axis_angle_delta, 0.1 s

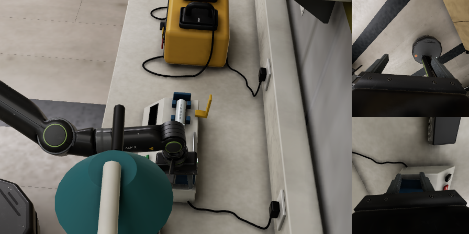R 455 -762 114, 11 -11 -99, -70 70 -15, 46. L 311 319 278, 0 0 -100, 0 -100 0, 110. Camera -152 -1336 1301, 48 48 -73, 75 -66 5

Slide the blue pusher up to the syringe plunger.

right position: 0.1 0.1 0.1
left position: 0.0 0.0 0.0; rotation: -0.69 -0.70 0.18 0.1
